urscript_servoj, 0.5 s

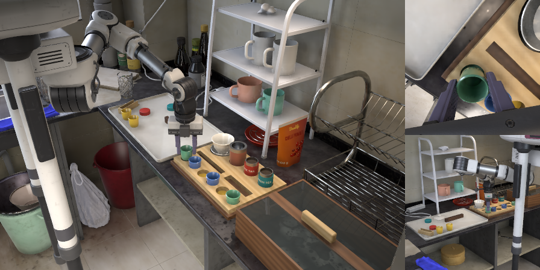R joints -60 104 109 136 -86 -67 -129, 570 -17 62, 0 0 -100, 81 -58 0, 41. Torso joints 635. Base. Camera 14 -985 784, 46 72 -51, 84 -54 -1
servoj([-1.0535, 1.8069, 1.9052, 2.3687, -1.4944, -1.1716, -2.2431])
rq_move(159)
set_torso([0.635])
set_base([0.000, 0.000, 0.0000])

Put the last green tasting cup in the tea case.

servoj([-1.0436, 1.7845, 1.9380, 2.3598, -1.4561, -1.1634, -2.2520])
rq_move(182)
set_base([0.000, 0.000, 0.0001])
